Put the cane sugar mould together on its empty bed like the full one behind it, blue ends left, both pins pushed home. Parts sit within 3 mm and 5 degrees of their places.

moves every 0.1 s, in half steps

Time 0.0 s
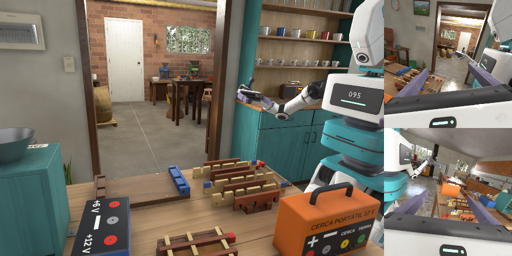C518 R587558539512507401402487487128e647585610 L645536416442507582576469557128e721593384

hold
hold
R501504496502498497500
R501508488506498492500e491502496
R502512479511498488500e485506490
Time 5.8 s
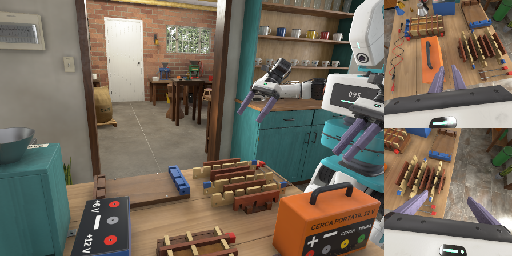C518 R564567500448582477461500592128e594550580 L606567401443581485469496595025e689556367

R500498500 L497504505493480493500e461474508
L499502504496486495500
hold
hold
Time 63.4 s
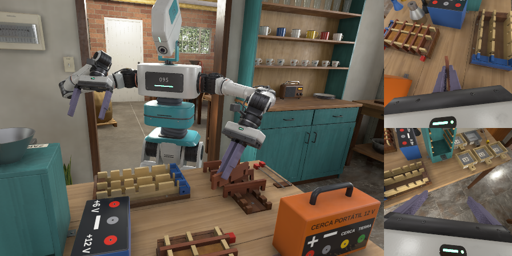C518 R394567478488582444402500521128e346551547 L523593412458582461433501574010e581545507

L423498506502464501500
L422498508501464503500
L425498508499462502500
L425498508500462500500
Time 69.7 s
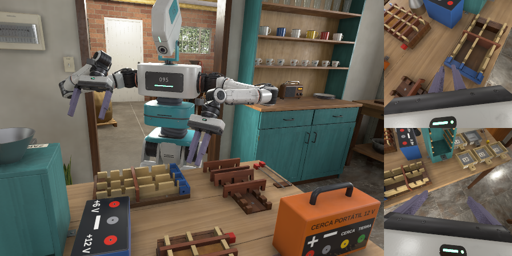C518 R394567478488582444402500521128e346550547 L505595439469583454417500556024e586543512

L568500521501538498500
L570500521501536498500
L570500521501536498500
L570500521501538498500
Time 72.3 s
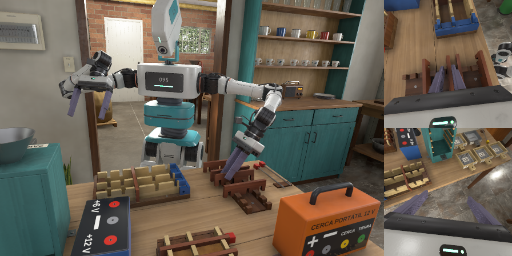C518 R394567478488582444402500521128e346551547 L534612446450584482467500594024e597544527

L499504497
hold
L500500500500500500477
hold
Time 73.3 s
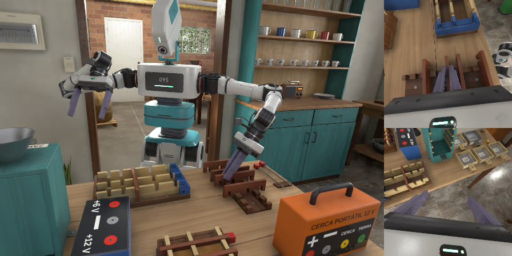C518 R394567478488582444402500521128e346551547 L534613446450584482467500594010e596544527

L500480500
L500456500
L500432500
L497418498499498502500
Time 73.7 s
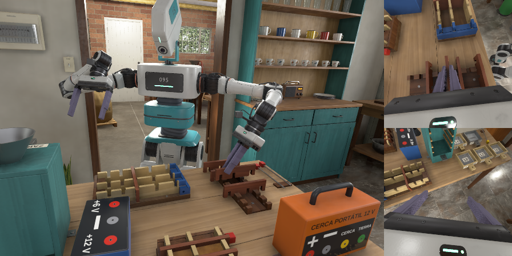C518 R394567478488582444402500521128e346551547 L534604446450584482467500594010e597542528

L478430493500486500500
L458454487500474500500
L447476482500466500500
L447492482502464501500
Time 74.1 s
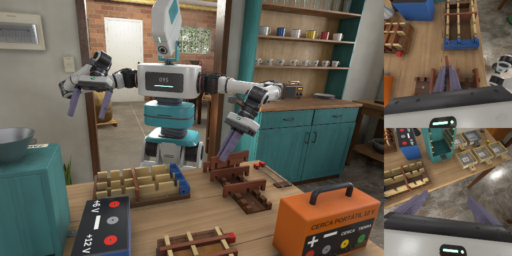C518 R394567478488582444402500521128e346551547 L527593443454585473451501587010e596541526

L447500482501462503500
L447500482499462502500
L447500482500462500500
L447500482500462500500
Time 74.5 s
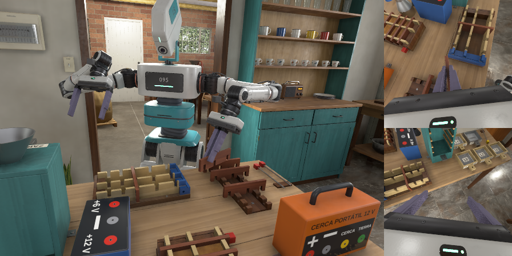C518 R394567478488582444402500521128e346551547 L515593439463584461428500569010e592541519

L449500483500462500500
L449500483500462500500
L449500483500462500500e454494450
L451500484499462502500e446490447
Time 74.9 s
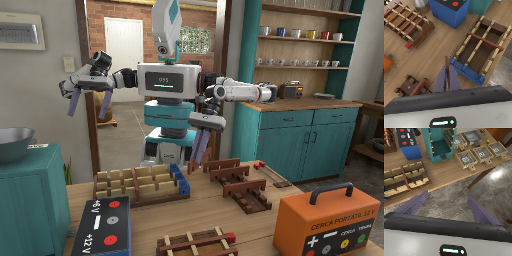C518 R394567477488582444402500521128e346550547 L503593435476584452411500546010e583540508

L450500485499462502500e441494448
L450500485502462501500
L450498485502462501500
L450500485500462500500
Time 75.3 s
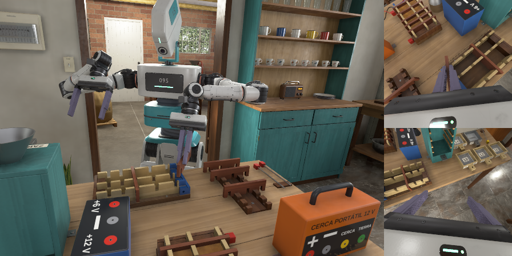C518 R394567478488582444402500521128e346551547 L492593432490584447402500518010e568539497

L450500485500464500500
L451500487500464500500
L450500488500462500500
L450500488500464500500
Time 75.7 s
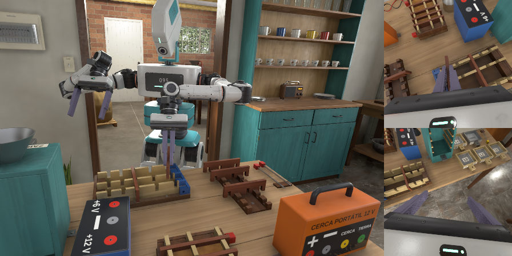C518 R394567478488582444402500521128e346551547 L481593429506585447401500489010e548539489

L453504488497466501500
L461510490497470501500
L474522495500482500500
L489530498500492500500
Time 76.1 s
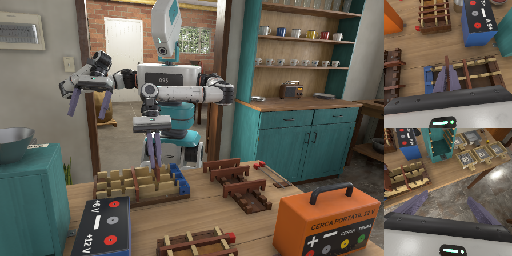C518 R394567478488582444402500521128e346551547 L472595427517584449405500468010e531540486

L497520498
hold
L499500502
hold
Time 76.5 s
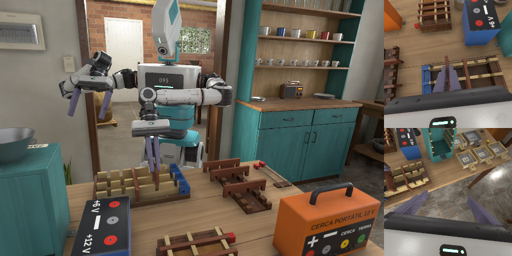C518 R394567478488582444402500521128e346551547 L472598426517584449406500467010e531541486

hold
hold
L500508500
L499516502
L499520502501500498500
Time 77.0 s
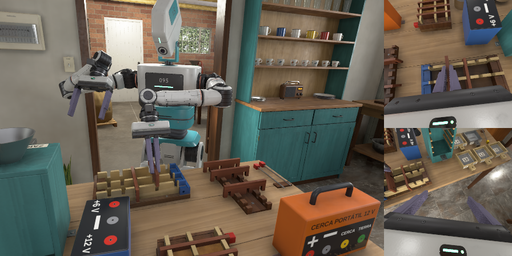C518 R394567478488582444402500521128e346551547 L472600427518584449406500467010e530542486

L500518500
L500518500
L500520500
L500520500
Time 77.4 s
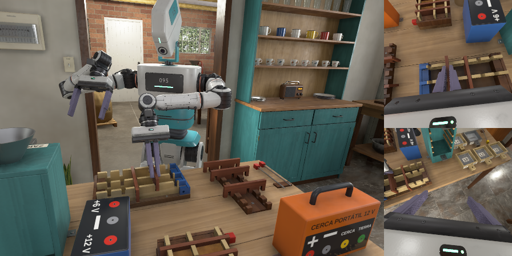C518 R394567478488582444402500521128e346551547 L472604427518584449406501467010e530544486

L500518500
L500518500
L499522502
L497520501
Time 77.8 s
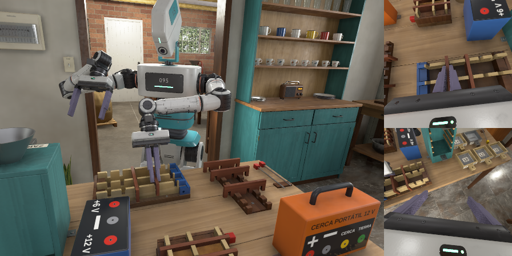C518 R394567478488582444402500521128e346551547 L472608427518584449406501467010e530546487

L499516502
L500510500
L500506500
hold
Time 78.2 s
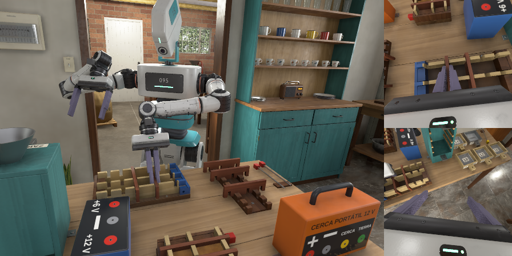C518 R394567478488582444402500521128e346551547 L471611427518584449406500467010e529548487

hold
L500504500500500500514
hold
hold
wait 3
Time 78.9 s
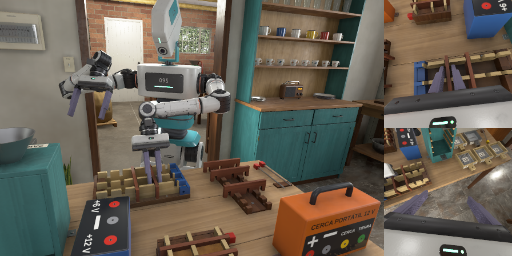C518 R394567477488582444402500521128e346551547 L471611427518584449406500467024e529548487

L499488504
L497472508
L497450515500502500500
L500432524502506501500
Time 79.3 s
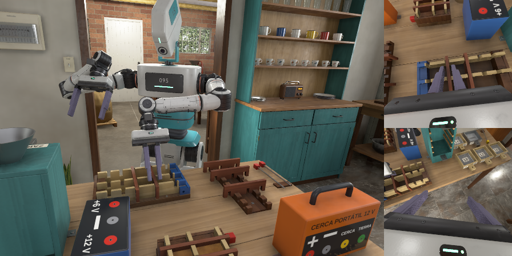C518 R394567477488582444402500521128e346551547 L471605429518584449405500468024e530545487

L513438531502514501500
L534464532500526500500
L545484533500534500500
L550494533503536499500
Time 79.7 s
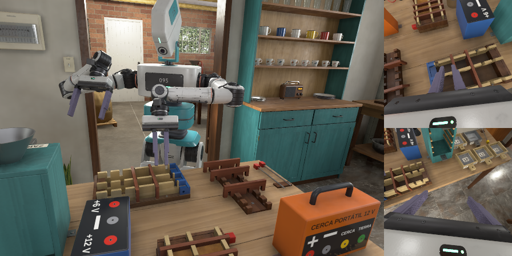C518 R394567478488582444402500521128e346551547 L477596436508584447401500486024e545541488

L548498532503536499500
L548500532503536499500
L550500533503536499500e588496542
L550498533500536500500e588490549
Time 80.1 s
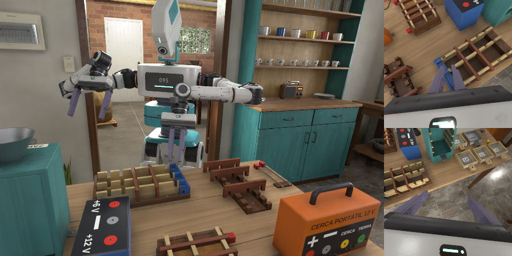C518 R394567477488582444402500521128e346551547 L488595443493585448401500514024e566541496

L549498535500536500500e583498556
L549500535503536499500e580500561
L550498533503536499500
L550498533501536498500
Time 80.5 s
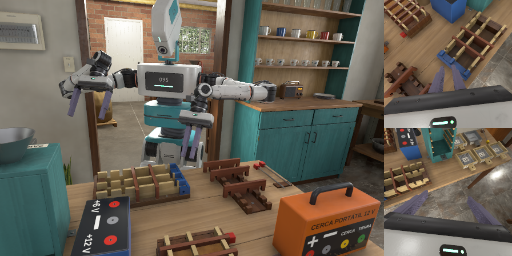C518 R394567478488582444402500521128e346551547 L499595451478585452409500541024e584540510

L549498535501536498500
L549498535502536501500
L550498536502536501500
L550498536501536498500
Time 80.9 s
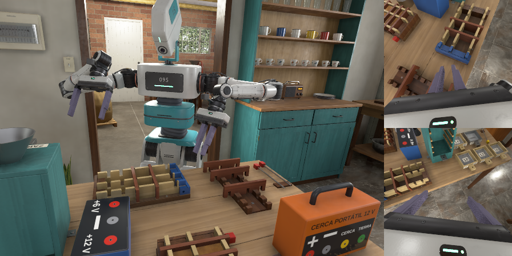C518 R394567478488582444402500521128e346551547 L510594459466585460424500564024e597540527

L550498536501536498500
L550498536501538498500
L552500537501538498500
L552500537501538498500
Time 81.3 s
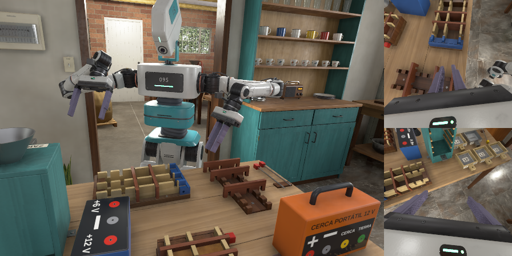C518 R394567478488582444402500521128e346551547 L522594467457586471445500583024e603539541

L549502535501536498500
L544510532500532500500
L532522524500522500500
L518532512501512498500
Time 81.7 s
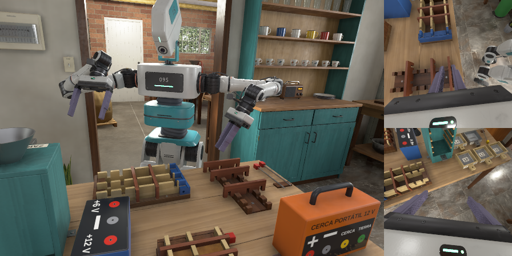C518 R394567478488582444402500521128e346551547 L531596474451585482465500594024e605538550

L507528504
hold
L500502500
L500500500
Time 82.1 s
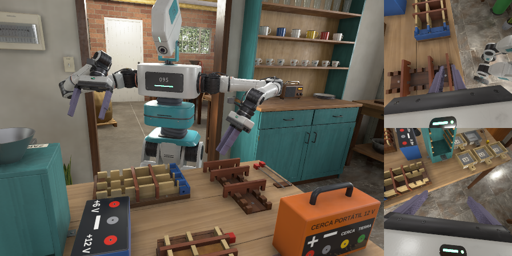C518 R394567478488582444402500521128e346551547 L532599475452586483467500594024e605538550

hold
hold
L492514497
L484528494
L478538493
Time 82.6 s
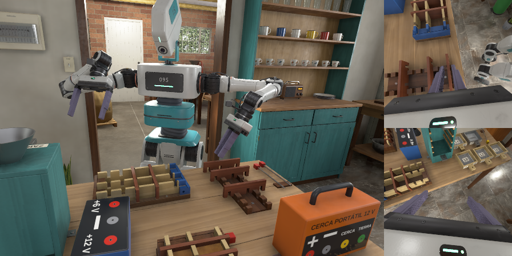C518 R394567478488582444402500521128e346551547 L530604474452586483467500594024e604539548

L477544492
L478540493
L484528494
L492514497
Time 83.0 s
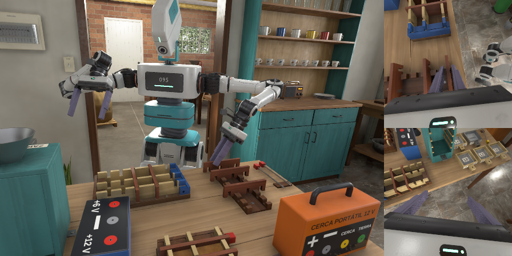C518 R394567478488582444402500521128e346551547 L526611473452586483467500594024e603540543

hold
hold
L501500498500500500477
hold
L500500500
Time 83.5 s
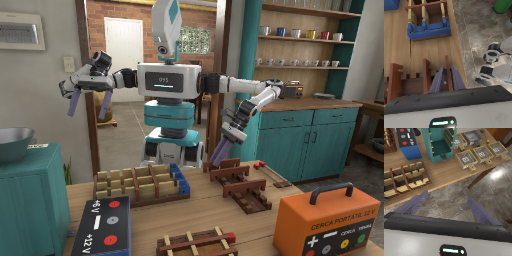C518 R394567478488582444402500521128e346551547 L526611472452586483467500594021e603540542

hold
hold
hold
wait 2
L500480500
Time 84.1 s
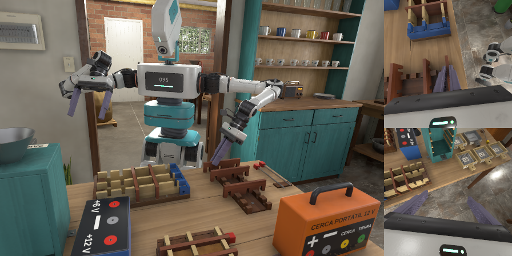C518 R394567478488582444402500521128e346551547 L526611472452586483467500594009e603540542

L500456500
L500432500
L497420498500498500500
L486430486500486500500
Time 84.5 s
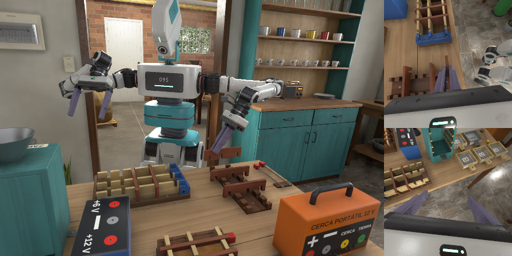C518 R394567478488582444402500521128e346551547 L525596472452586482464500593009e603539544

L475452473500474500500
L467476466500466500500
L466494465500464500500
L466500465500464500500
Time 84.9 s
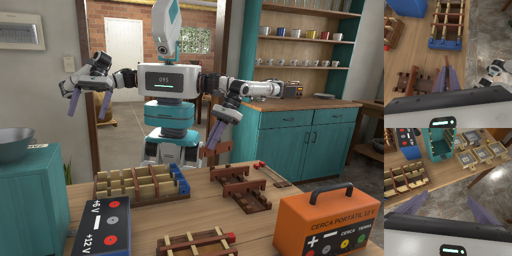C518 R394567478488582444402500521128e346551547 L518591464459586471442500581009e601539536

Re500498500 L466500465500462500500e481496456
L467500466499462502500e476492453
L468498464499462502500
L467500466500462500500
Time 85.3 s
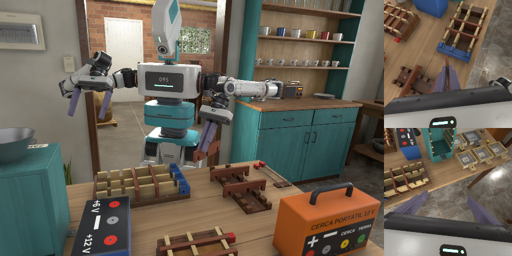C518 R394567478488582444402500521128e346550547 L511591457469586460421500561009e596538526

L467500466500462500500
L469500467500462500500
L471500468500462500500
L469500467500462500500
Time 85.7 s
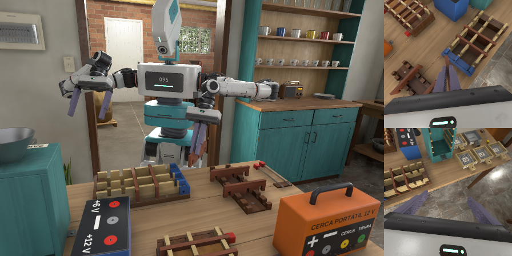C518 R394567478488582444402500521128e346550547 L504591449482586453407500536009e586538512

L469500467500462500500
L468500469498462499500
L468500469498464499500e437492450
L470500470500464500500e434492455
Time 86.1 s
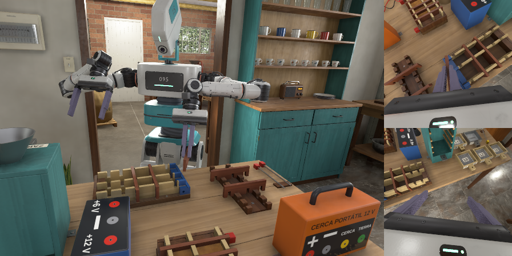C518 R394567477488582444402500521128e346550547 L496591442496586449400500508009e572538500

L470500470500462500500e431496459
L470500470500462500500e426496463
L468498472499464502500
L472502474497466501500
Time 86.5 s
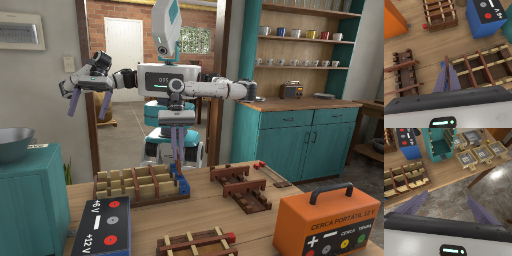C518 R394567478488582444402500521128e346551547 L489591435510586450402500479009e556537492

L477510477498472499500
L485522487500482500500
L492530494500492500500
L498520496500498500500
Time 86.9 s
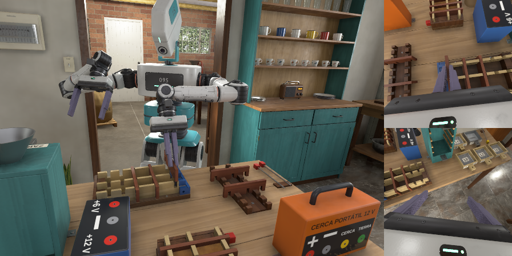C518 R394567478488582444402500521128e346551547 L487596433517586452405500467009e547539489

hold
L499500502
hold
hold
hold
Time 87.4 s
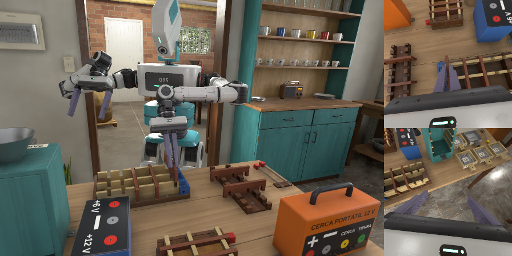C518 R394567478488582444402500521128e346551547 L486596433517586452405500467009e547539489

L500508500
L501516503
L501520503
L500518500
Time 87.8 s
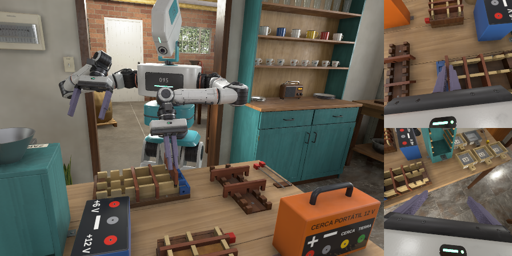C518 R394567478488582444402500521128e346551547 L487599433517586452405500468009e547540489

L501518498
L500520500
L500520500
L500518500
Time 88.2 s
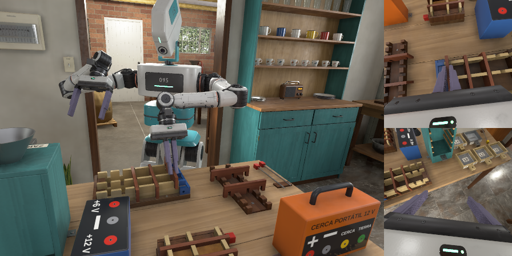C518 R394567478488582444402500521128e346551547 L487604433517586452405500467009e547543489

L500518500
L499522502
L499520502
L499516502
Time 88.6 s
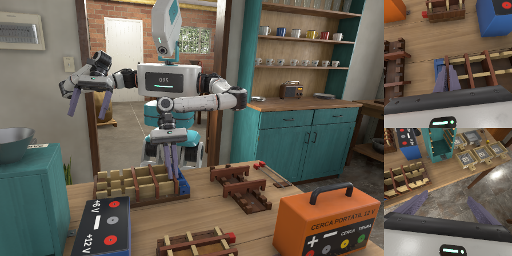C518 R394567477488582444402500521128e346551547 L487608433517586452405500467009e546545489

L499510502
L499506502
hold
L499502502
hold
hold
L500500500
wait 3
L500500500500500500514
hold
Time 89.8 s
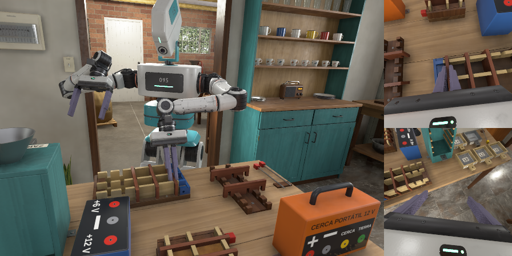C518 R394567478488582444402500521128e346551547 L487609433517586452405500467009e546545489

hold
hold
hold
hold
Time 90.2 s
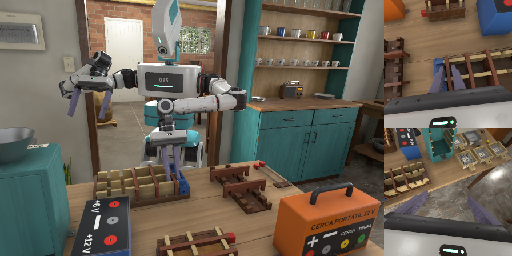C518 R394567478488582444402500521128e346551547 L487609433517586452405500467023e546545489

L499494502
L497480508
L497460512
L498438518500502500500
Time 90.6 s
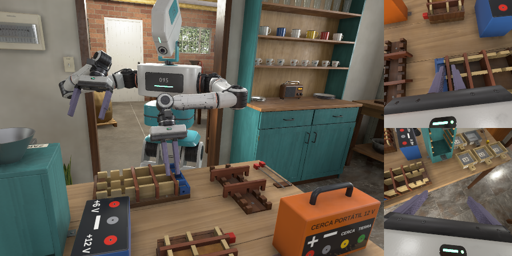C518 R394567478488582444402500521128e346551547 L486603435517586452405500468023e547543489

L500426524500508500503
L512424532498518499500
L525426538497526501504
L531434540496530499500
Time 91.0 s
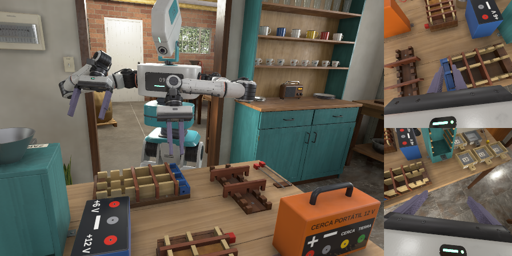C518 R394567478488582444402500521128e346551547 L489586442508585448401499483027e555536491

L531438540496532499500
L529440539496534499500
L529444539497534498500
L527448535498530499500
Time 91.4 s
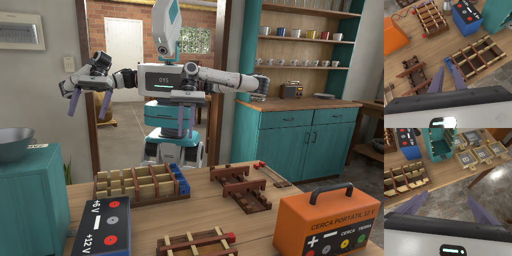C518 R394567478488582444402500521128e346551547 L496573451495583444400500509027e571532499

L520456528497524501500
L515470520497516501500
L511482512500510500500
L504492505
